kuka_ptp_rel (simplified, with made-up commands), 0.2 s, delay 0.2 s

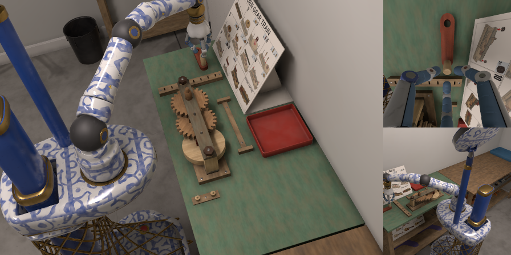R joints -57 63 -34 47 31 77 61, 511 436 931, -1 0 -100, 87 -50 0, 31, tips 0 -23 147, 21 12 146, -21 12 146. Torso joints 544. Base. Camera 269 -951 2092, 7 66 -75, 96 -25 -13

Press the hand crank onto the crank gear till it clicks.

PTP_REL {A1 -0.08, A2 0.89, A3 0.40, A4 0.86, A5 0.18, A6 -1.69, A7 -0.22}
